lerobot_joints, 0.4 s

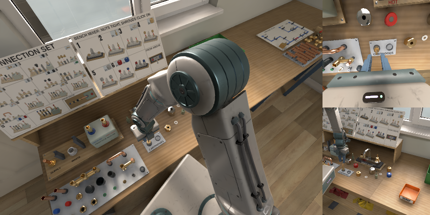R joints -70 38 12 121 -18 23 22, 128 419 96, -1 0 -100, 96 -27 -1, 26. Torso joints 588. Base. Head 41 58. Camera -25 196 797, 40 35 -85, 66 -75 0
{"j1.pos": -70.1, "j2.pos": 37.8, "j3.pos": 12.3, "j4.pos": 121.1, "j5.pos": -18.3, "j6.pos": 22.7, "j7.pos": 22.3, "grip.pos": 24, "t1.pos": 588.1, "forward.pos": 0.0, "left.pos": 0.0, "turn_left.pos": 0.0, "pan.pos": 41.1, "tilt.pos": 58.0}

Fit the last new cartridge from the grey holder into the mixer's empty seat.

{"j1.pos": -72.6, "j2.pos": 42.0, "j3.pos": 9.4, "j4.pos": 120.9, "j5.pos": -19.8, "j6.pos": 18.1, "j7.pos": 24.0, "grip.pos": 24, "t1.pos": 588.1, "forward.pos": -0.1, "left.pos": 0.0, "turn_left.pos": 0.0, "pan.pos": 41.0, "tilt.pos": 57.9}
